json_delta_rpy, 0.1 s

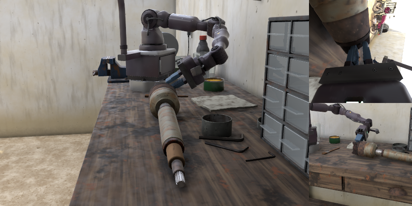R 236 -350 975, -79 -33 -51, -43 -28 86, 15. Camera 626 -1290 1169, -42 87 -25, 90 43 -2

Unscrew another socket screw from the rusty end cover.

{"arm": {"position": {"x": 0.4, "y": -0.1, "z": 0.9}, "rotation": {"roll": 2.2, "pitch": -4.4, "yaw": -0.5}, "grip": 0.25}}
